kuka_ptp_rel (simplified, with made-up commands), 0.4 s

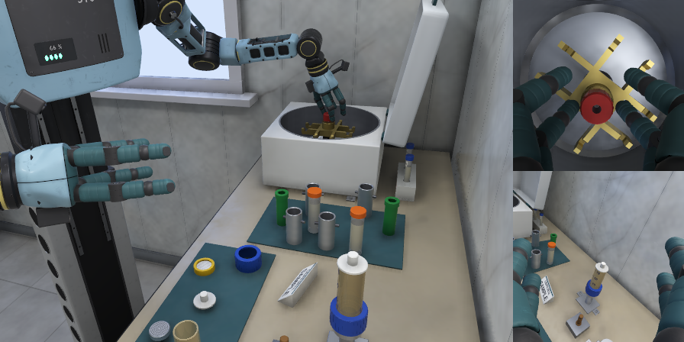R joints 60 71 -77 107 -5 30 149, 518 -131 401, 40 91 -10, 89 -36 29, 112, tips 19 -66 131, 19 66 131, -19 66 131, -19 -66 131. L joints -36 43 49 98 43 -78 122, 280 665 194, 19 31 -93, 85 -52 0, 44, tips 18 30 131, 19 -30 131, -19 -27 134, -19 25 134. Torso joints 836. Base. Camera 903 -361 602, -61 65 -45, 75 66 -5

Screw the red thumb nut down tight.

R: PTP_REL {A1 0.03, A2 -0.06, A3 -0.03, A4 -0.06, A5 -0.03, A6 -0.01, A7 0.03}
L: PTP_REL {A1 2.53, A2 3.71, A3 -1.12, A4 -5.72, A5 5.31, A6 -4.77, A7 -2.17}
L: GRIP(37.9)
L: SET_middle({middle_x 0.0, middle_y 0.5, middle_z -1.7})
L: SET_ring({ring_x 0.0, ring_y 0.0, ring_z -1.7})
